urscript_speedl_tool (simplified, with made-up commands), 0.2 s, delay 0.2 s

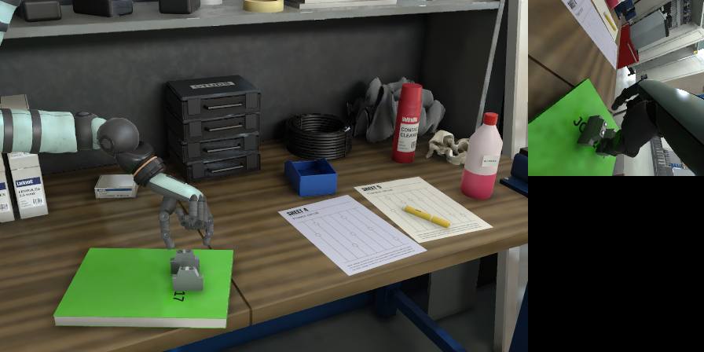R -136 551 879, 10 88 -46, 99 -7 10, 35, tips 15 11 124, 23 80 125, 5 44 74, -11 40 66, -27 38 59. Base. Camera 641, 1 42 91, 100 -1 0

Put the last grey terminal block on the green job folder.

speedl(in_tool([-0.117, -0.002, -0.056, 0.07, 0.01, 0.02]), a=5)
rq_move(165)
set_thumb([0.000, 0.000, 0.000])
set_index([0.000, 0.000, 0.000])
set_middle([0.000, 0.000, 0.000])
set_ring([0.000, 0.000, 0.000])
set_little([0.000, 0.000, 0.000])
set_base([0.000, 0.000, 0.00])
